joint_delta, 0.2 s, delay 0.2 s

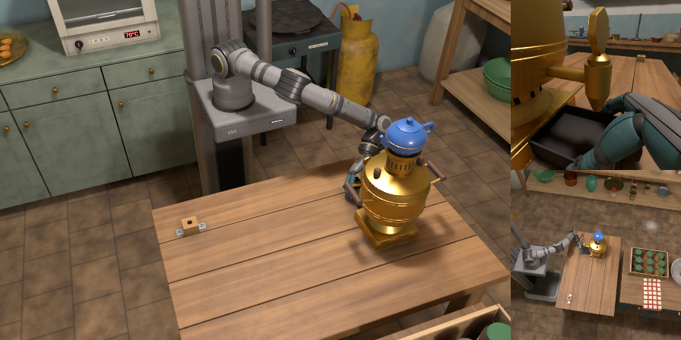R joints -20 83 51 70 73 -96 17, 507 271 828, 69 0 -73, 0 -100 -1, 74, tips 12 -3 105, 16 83 105, 4 83 106. Torso joints 585. Base. Camera 1352 -336 1867, -70 22 -68, 33 94 -4

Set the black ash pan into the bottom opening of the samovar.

R498502497497497501502485t500530501i501474501m500491500 B500500500
